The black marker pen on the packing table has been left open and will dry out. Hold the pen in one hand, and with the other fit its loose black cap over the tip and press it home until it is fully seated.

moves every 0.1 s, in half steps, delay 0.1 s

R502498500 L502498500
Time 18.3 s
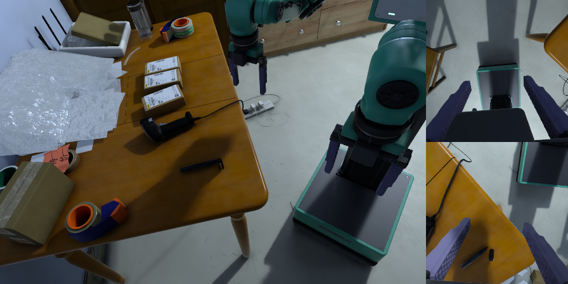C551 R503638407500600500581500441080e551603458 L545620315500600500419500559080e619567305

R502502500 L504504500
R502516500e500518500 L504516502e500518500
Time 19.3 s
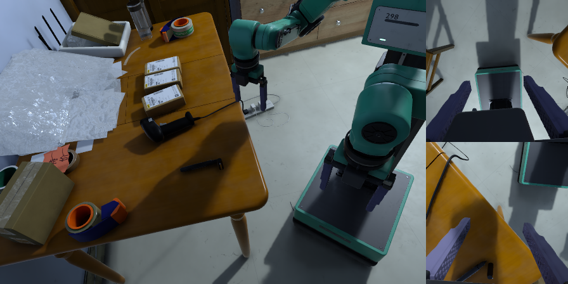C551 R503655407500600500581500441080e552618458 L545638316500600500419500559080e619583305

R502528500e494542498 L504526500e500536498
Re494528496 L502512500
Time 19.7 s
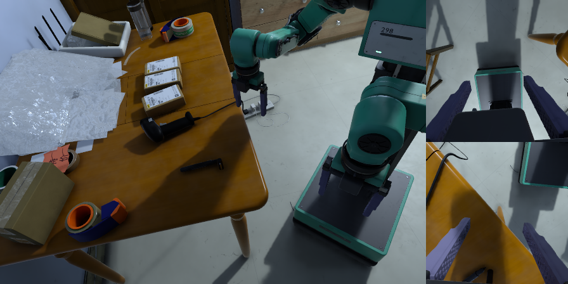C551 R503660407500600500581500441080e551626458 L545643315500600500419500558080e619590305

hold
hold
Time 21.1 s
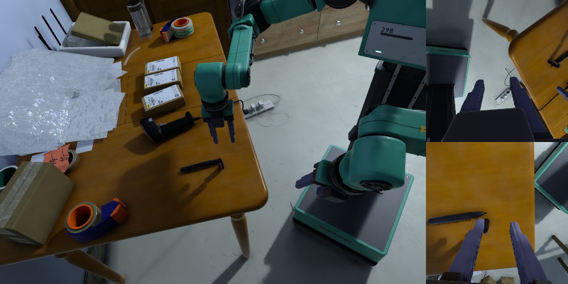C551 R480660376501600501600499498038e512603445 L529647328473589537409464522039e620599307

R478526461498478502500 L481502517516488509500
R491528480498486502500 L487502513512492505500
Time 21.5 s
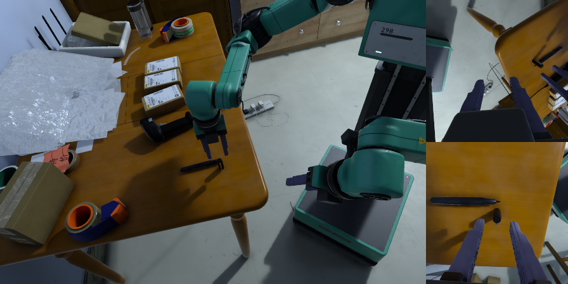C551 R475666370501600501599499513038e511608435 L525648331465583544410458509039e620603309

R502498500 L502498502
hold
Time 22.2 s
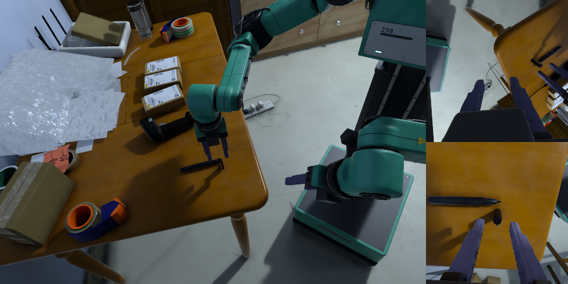C551 R475669369500600500599500513038e512609435 L525648331465583544410457509039e620604309

R502528500
R504520500
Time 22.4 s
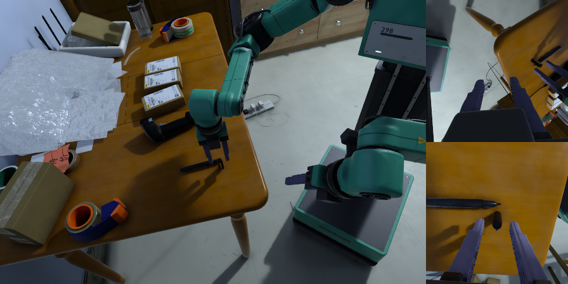C551 R475673369500600500599500513038e512610434 L525648331465583544410457509039e620604309

R504510500
hold
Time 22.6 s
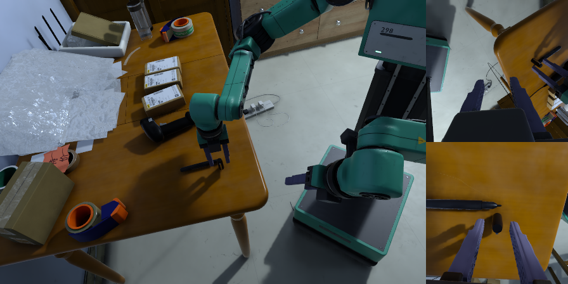C551 R476675369500600500599500513038e513611434 L525648331465583544410457509039e620604309

hold
R502496502498500500462
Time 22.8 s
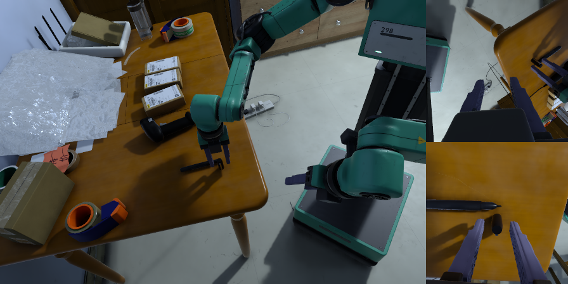C551 R476676369500600500599500513038e513611434 L525648331465583544410457509039e620604309

hold
R502498502
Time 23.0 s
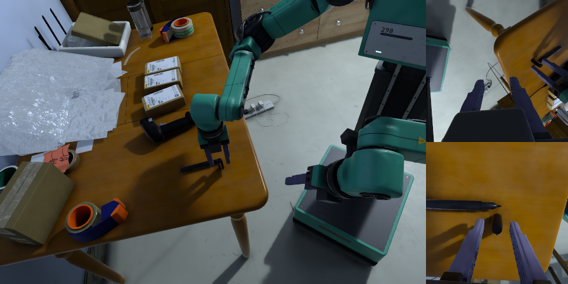C551 R476676369500600499599500513038e513611434 L525648331465583544410457509039e620604309

hold
hold
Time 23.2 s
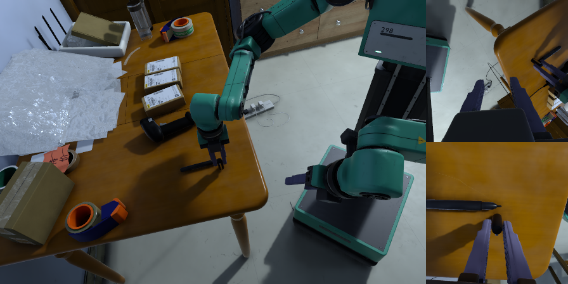C551 R476676369500600499599500513017e513611435 L525648331465583544410457509039e620604309

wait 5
R504498502
hold
hold
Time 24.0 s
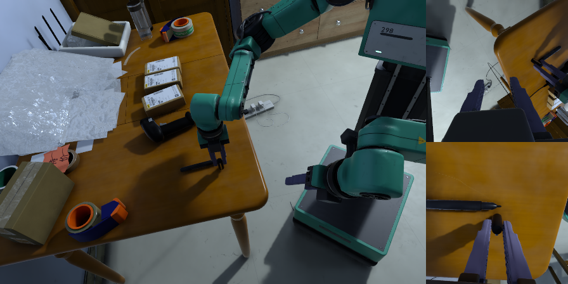C551 R476676369500600499599500513017e513611435 L525648331465583544410457509039e620604309

R504482500 L496500504502496502500
R504466500500498502500 L490502508508492506500
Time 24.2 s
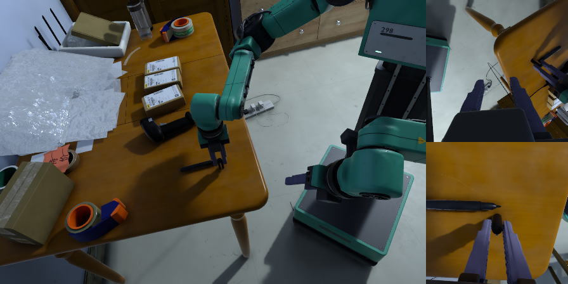C551 R476676370500600499599500513017e513611435 L525648331465583544410457509039e620604309

R504458498496490504500 L485502515514490507500
R506458494490482506500 L479502517518486509500
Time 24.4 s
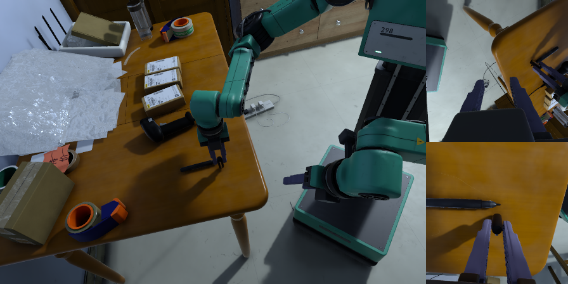C551 R476672369499600499599501514017e512610435 L523649332462581545411455505039e621605310

R506462492486476507500 L473502521521482513500
R506466492484472509500 L469504521523480515500
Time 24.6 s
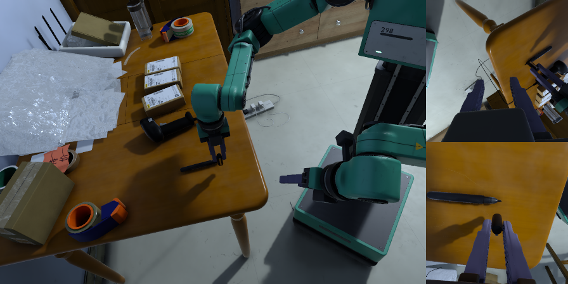C551 R476668369497600496598504520017e512608438 L521649334458576549412453498039e621607311

R508468490484470509500 L469504521525480515500
R509468488484468511500 L469504521527480513500
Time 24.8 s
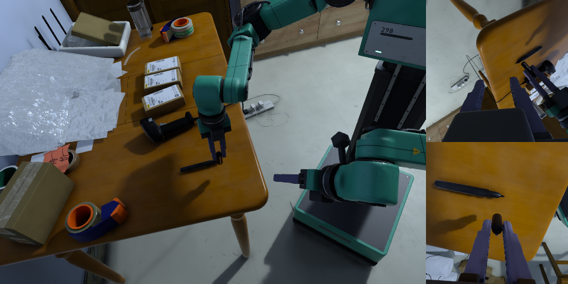C551 R477665368495599490595508530017e512605442 L517650336450570551415449487039e622610312

R511470485484468511500 L469502521527478515500
R513472483484470509500 L469502519527478515500
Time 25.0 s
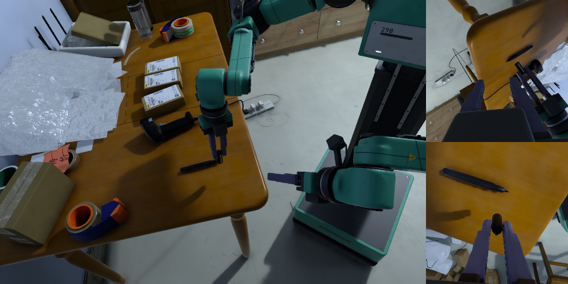C551 R477661366492598483590514540017e512602445 L513650339443562554419447476039e622613314

R515474483484470509500 L469502519525480515500e503526520
R517474481484468511500e503478522 L469502519525480515500e501524522
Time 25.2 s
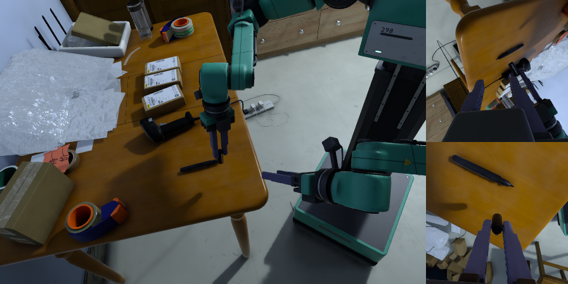C551 R478658364491597477585520550017e512598448 L510651341436553555424446464039e623617317

R519476479482468511500 L469502519525480515500
R519478481484470509500 L469502519525478515500
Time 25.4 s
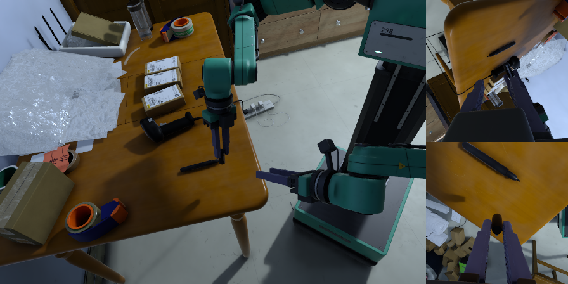C551 R480656362490595470577526558017e512595450 L506651343429545555430446453039e623619319

R519482481486472509500 L469502519525478515500
R517484483486476509500 L471502519527480513500
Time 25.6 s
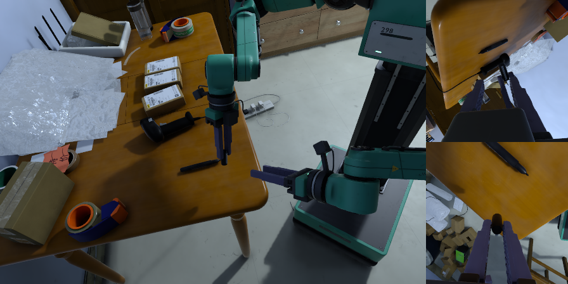C551 R481654360490593465571531563017e513594452 L503652345425538554435447446039e622622322

R515488485488482507500 L475502515525482513500
R514492489492488504500 L479502513519484511500
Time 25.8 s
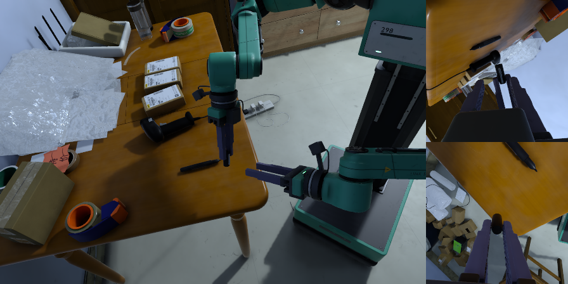C551 R483652358491590458561538569017e514596453 L499652347418527550444451433039e622625326

R510494494 L482502511514486507500
R504496500500498500500 L488500509510490506500
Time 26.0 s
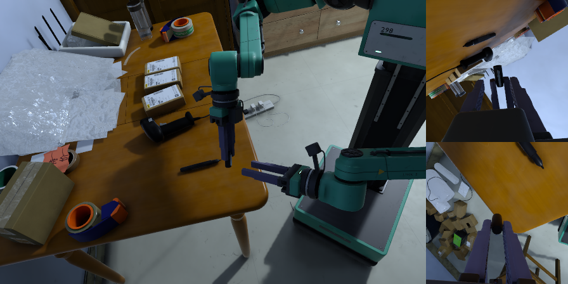C551 R485651357492589455557541571017e515597454 L496653349414520547450454427039e621627330

L494500506
L500500502
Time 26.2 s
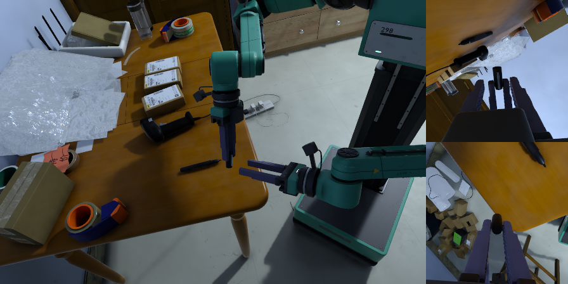C551 R485651356492589455557541571017e515597454 L494653350412516544454457423039e620628333

hold
hold
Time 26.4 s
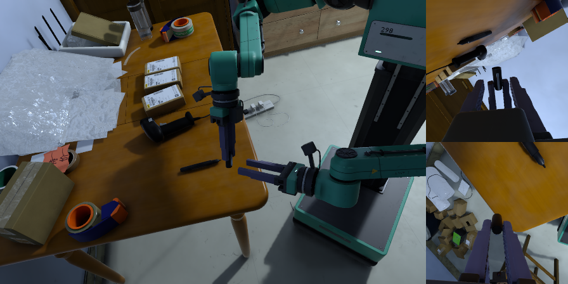C551 R485651356492589455557541571017e515596454 L494653350411516544454457422039e620629333

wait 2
L504496502
L504494502
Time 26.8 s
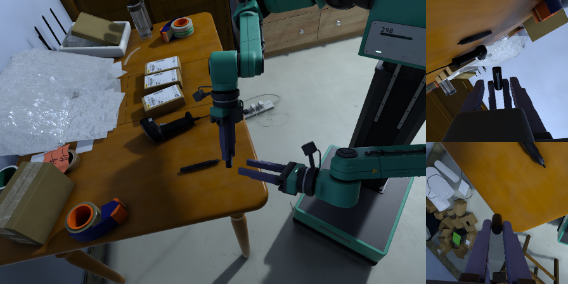C551 R485651356492589455557541571017e515596454 L494653350411516544454457423039e620629333

hold
hold
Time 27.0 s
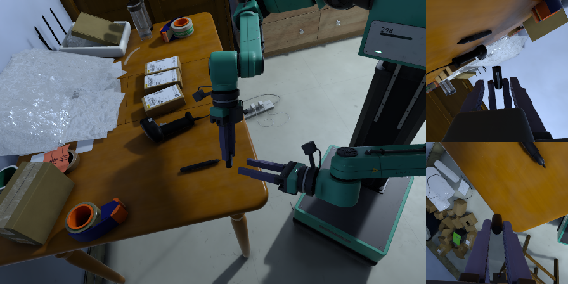C551 R485651356492589455557541571017e515596454 L494653350411516544454457423039e620629333

L504498500
hold
Le498492490
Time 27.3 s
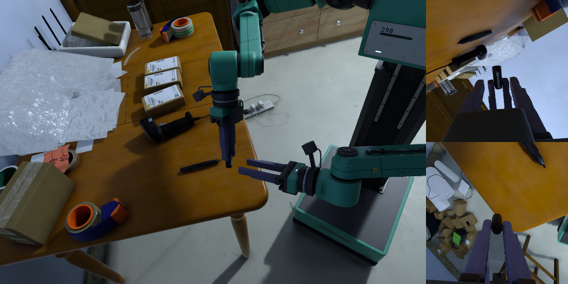C551 R485651356492589455557541571017e515596454 L494653350411516544454457423039e620629333

Le497486480
L500498500e493486482
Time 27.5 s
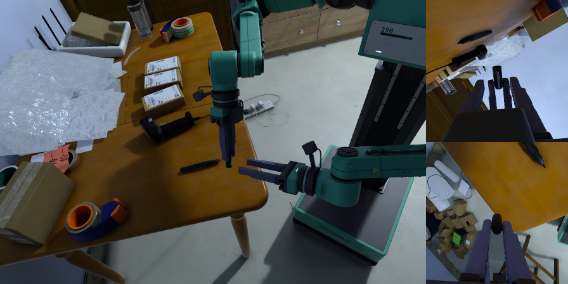C551 R485651356492589455557541571017e515596454 L494653350411516544454457423039e620628332

L490500504502500502500e482490499
L478502511e469494515
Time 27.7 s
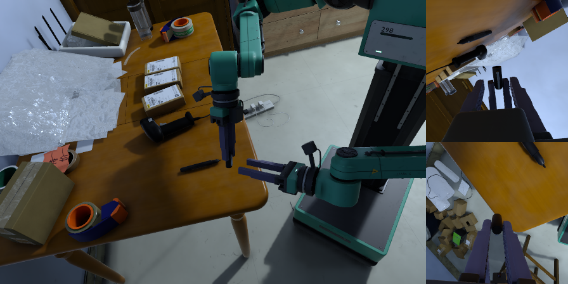C551 R485651356492589455557541571017e515596454 L494653350411516544454457422039e620627330

L467504517500502502500e455492528
L463506520500502502500e447486530
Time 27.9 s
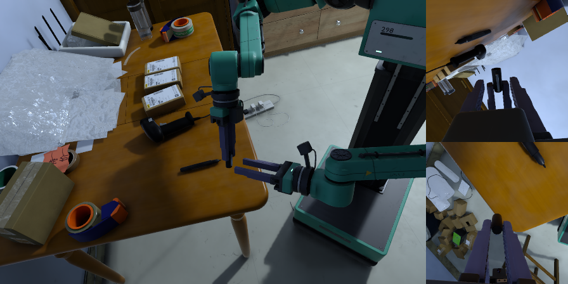C551 R485651356492589455557541571017e515596454 L490654352411514544454457422039e617626331

L467506517e451480524
R504498500 L475504513e459482520
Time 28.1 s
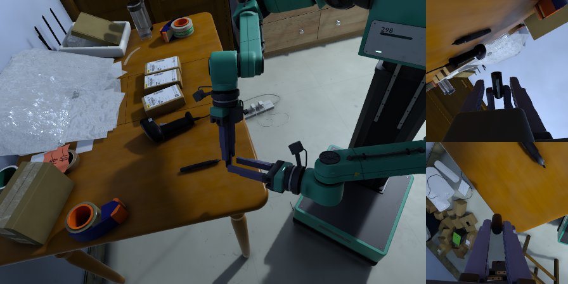C551 R485651356492589455557541571017e515596454 L486655354412514545454457422039e611625335

L480502511500500500500
L486500509
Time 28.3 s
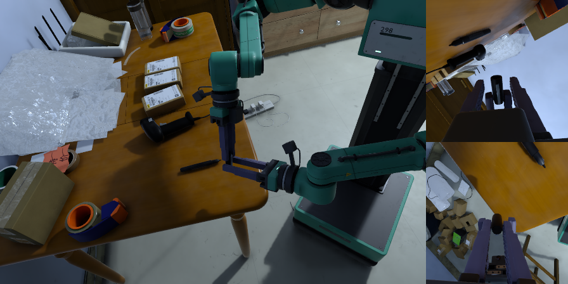C551 R485651356492589455557541571017e515596454 L483655355412513545454457422039e607623337

hold
hold
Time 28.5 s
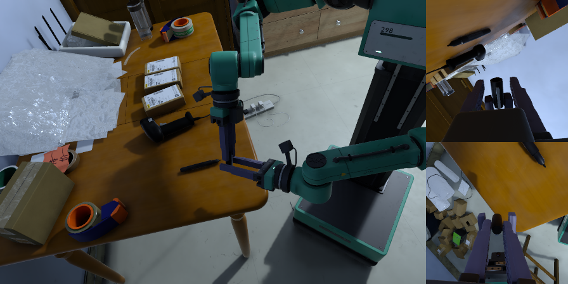C551 R485651356492589455557541571017e515596454 L482655356412513545454457423039e604621339

hold
hold
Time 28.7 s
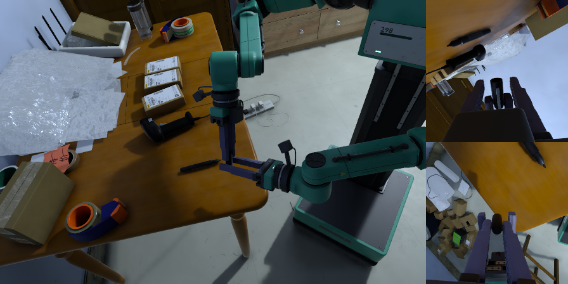C551 R485651356492589455557541571017e515596454 L482655356412514545454457422039e604621339

hold
L502498502500500500462
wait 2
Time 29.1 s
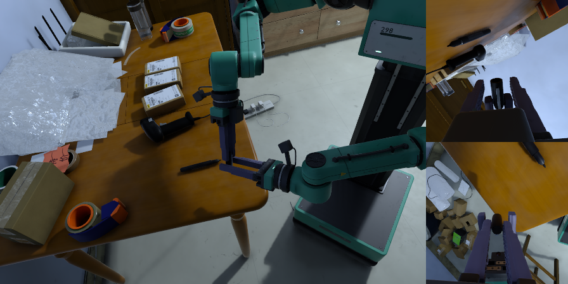C551 R485651356492589455557541571017e515596454 L482656356412514545454457422039e604621339

hold
hold
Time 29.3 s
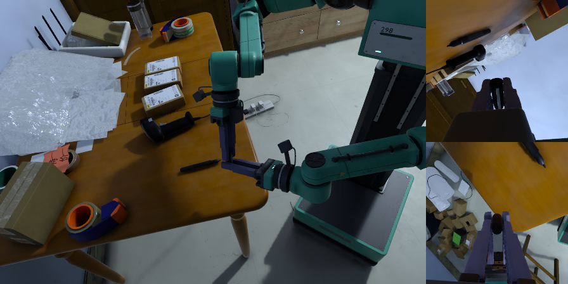C551 R485651356492589455557541571017e515596454 L481656356412514545454457422017e604621339

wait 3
R502498502500500500521
hold
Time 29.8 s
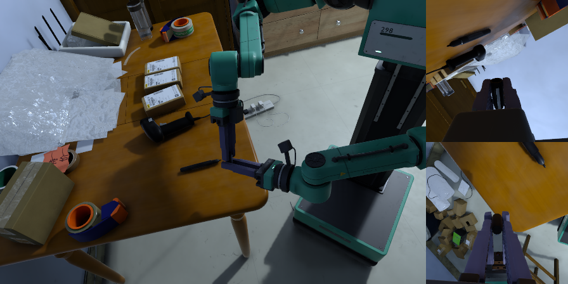C551 R485651356493589455557541571017e515596454 L481656356412514545454457422017e604621339

L504496500
hold
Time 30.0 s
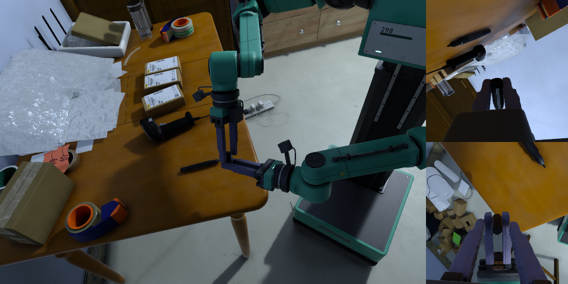C551 R485651356493589455557541571038e515596454 L481656356412514545454457422017e604621339

R504492502
R504480508
R503470518500498502500
